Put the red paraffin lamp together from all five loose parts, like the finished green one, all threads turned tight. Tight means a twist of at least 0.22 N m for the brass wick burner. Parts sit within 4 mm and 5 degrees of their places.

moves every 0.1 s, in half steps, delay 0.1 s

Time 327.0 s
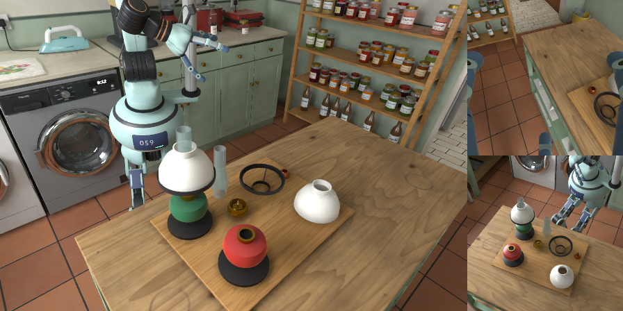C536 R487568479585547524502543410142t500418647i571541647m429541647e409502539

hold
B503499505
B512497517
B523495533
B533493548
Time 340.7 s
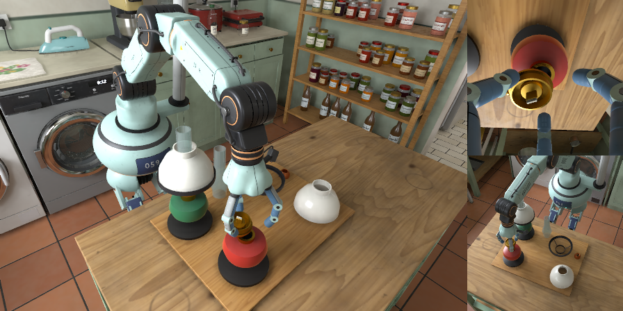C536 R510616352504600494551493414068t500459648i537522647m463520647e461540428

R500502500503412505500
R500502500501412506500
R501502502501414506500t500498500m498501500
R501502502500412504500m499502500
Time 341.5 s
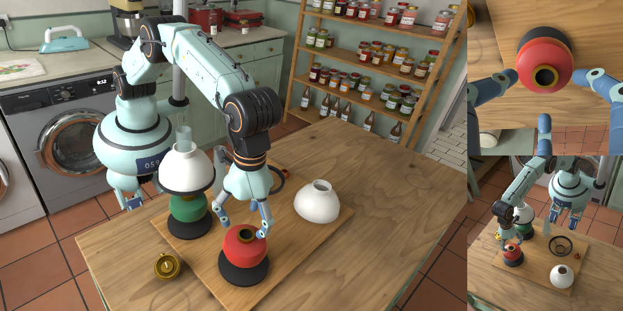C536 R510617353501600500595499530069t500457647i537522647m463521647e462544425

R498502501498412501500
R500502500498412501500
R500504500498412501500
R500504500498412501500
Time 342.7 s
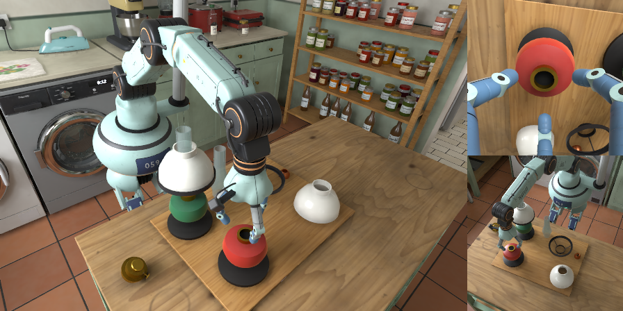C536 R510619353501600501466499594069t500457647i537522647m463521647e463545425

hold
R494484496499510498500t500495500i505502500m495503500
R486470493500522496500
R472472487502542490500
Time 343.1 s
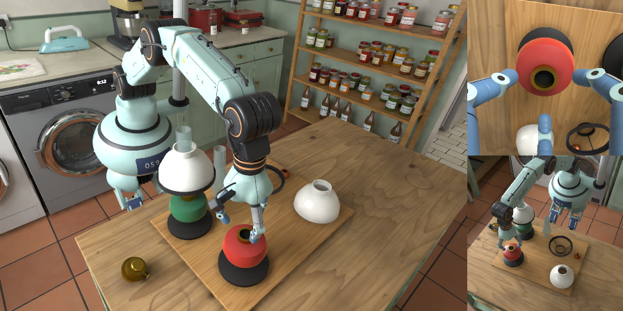C536 R510617352502600501471500596074t500455647i539522647m461522647e461543425

R459482477503562488500
R453488475505570487500t500499500
R453490480506572484500
R455490484508570483500
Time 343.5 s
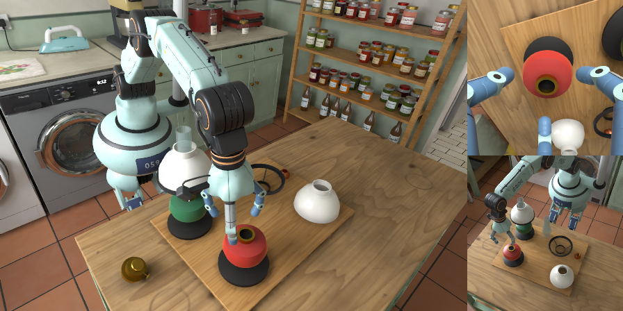C536 R501613348511599500517498598080t500452647i542524647m458523647e454538425

R453490484508568485500
R456492485508564485500
R457494489508560485500
R459494493508558485500
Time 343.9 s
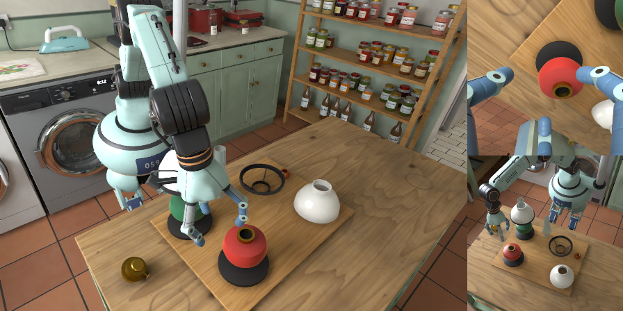C536 R492611345522597497562488577080t500452647i542524647m458524647e446532427

R458496495509558487500
R459498497511556486500
R460498499510554484500
R456500501510556484500
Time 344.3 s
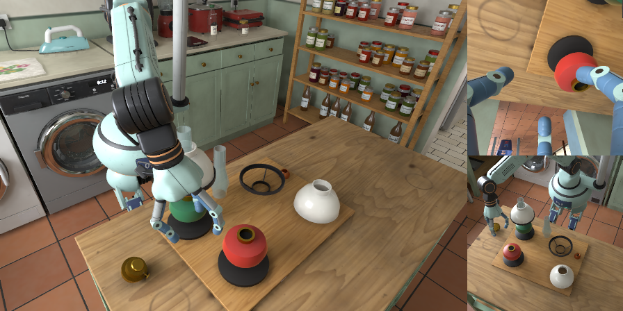C536 R483610344530595492587475542080t500452647i542524647m458524647e441527430

R455502503512556483500
R454506506511556482500
R452508507513558481500
R451510508513558481500
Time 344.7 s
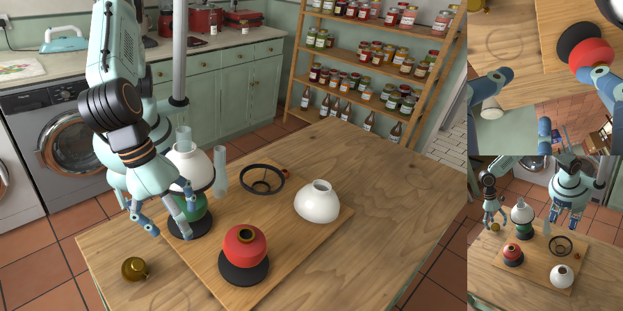C536 R473611344538591485592462500080t500452647i542524647m458524647e435522435

R450512510515558480500
R449516513514556478500
R449520515514556478500
R449524515516554477500
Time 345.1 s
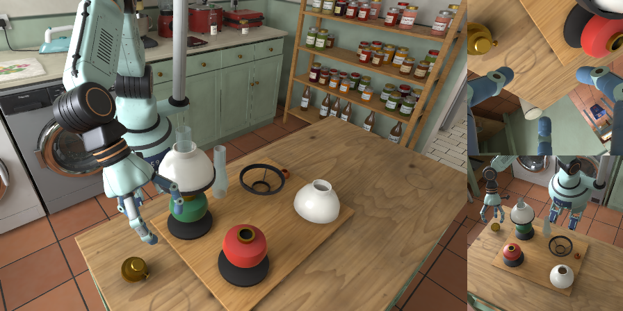C536 R462614347544587476575450457080t500452647i542524647m458524647e431518439

R449526515516550477500
R449528515516550477500
R448532516518552476500
R446536516519552475500
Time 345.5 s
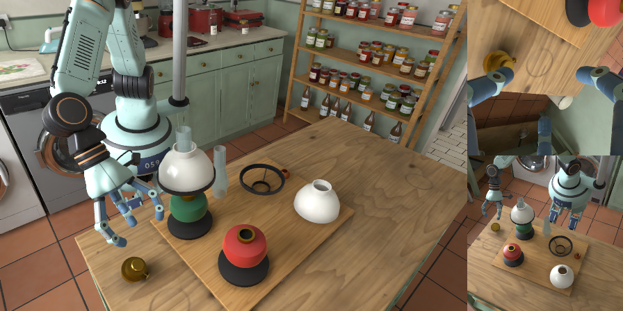C536 R451619350548582468542447426080t500452647i542524647m458524647e427516440

R441542516522554472500
R441548514523554469500
R442548514523554469500
R454538510519542475500
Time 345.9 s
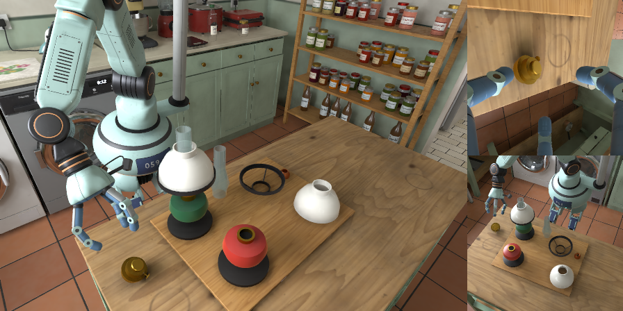C536 R439629353550577461496457410080t500452647i542524647m458524647e421518436

R468528506514530482500
R484516503507516492500
hold
hold
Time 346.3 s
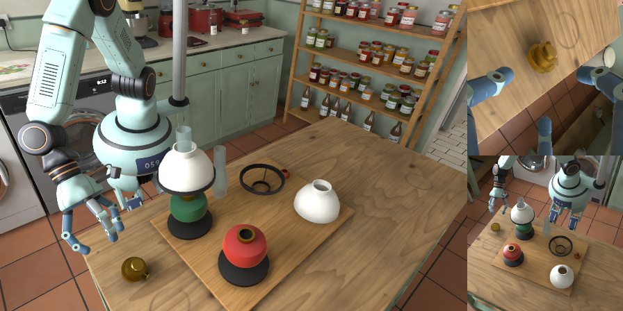C536 R433634354551575458474467409080t500452647i542524647m458524647e419520434

hold
R501502497510508489500t500503500i496498500m504498500
R502504495521516475500t500511499i487493498m513493498
R502508490534524464500t500505499i494497499m506497499
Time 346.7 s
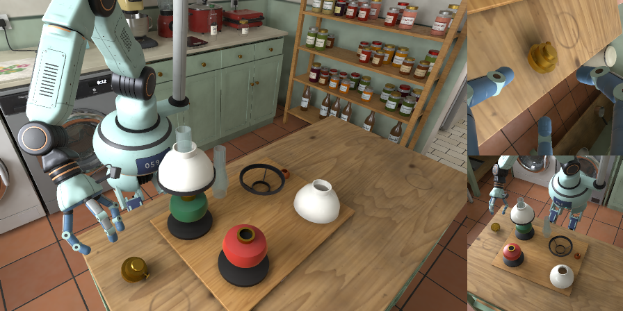C536 R433634354553574460468474409076t500454647i540523647m460522646e418521432

R501510488541530456500t500499500i502501500m498501500
R502512490547532454500
R504512489551532454500
R504512489553532458500
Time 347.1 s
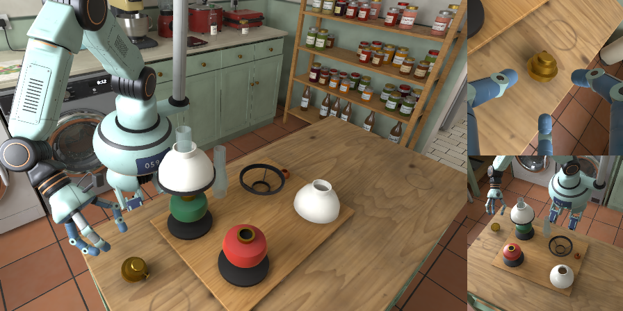C536 R434636352568566469446517417072t500456646i538522646m462522646e412529424

R505512491556530459500
R504512489556526459500
R503512488557524460500
R502512490556522465500
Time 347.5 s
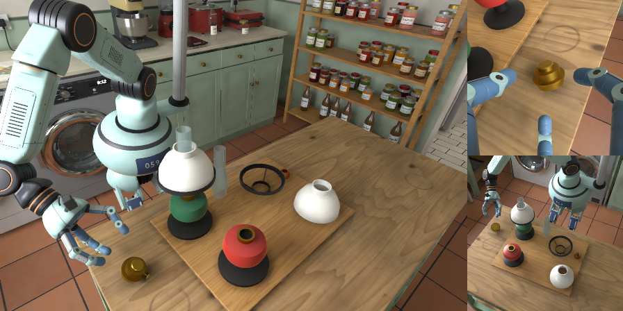C536 R436638350581554479444564447073t500455646i539522647m461522646e407540415

R503510492555520468500
R505510491555516470500
R505510491551512472500
R510512493539510480500
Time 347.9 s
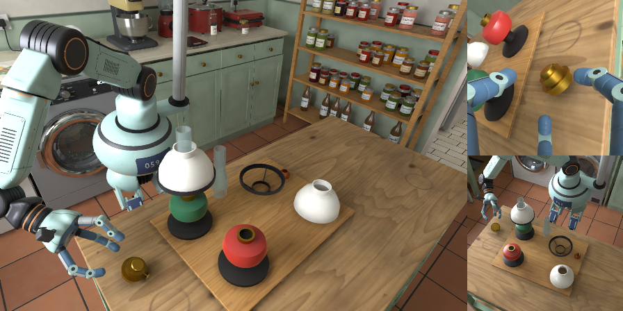C536 R437640348590541488458590488073t500455646i539522647m461522646e403551409

R515514495525506486500
R512510497
R504504498502502499500
hold
